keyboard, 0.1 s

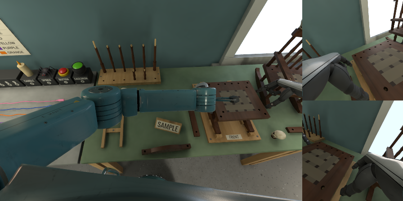R 495 509 348, -43 90 -4, -7 1 100, 46, tips 15 6 126, 15 90 128, 6 44 68. L 239 513 337, 42 91 2, 8 -2 -100, 63, tips 19 7 124, 16 -99 125, 6 -43 74. Base. Camera 1398, 0 84 55, 100 0 0

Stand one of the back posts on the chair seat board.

R> a2 r11 s1 z7 thumb 0 1 -1 index 0 0 -1 middle 0 0 4 L> a8 r4 w1 x17 thumb 0 -4 0 index 0 4 0
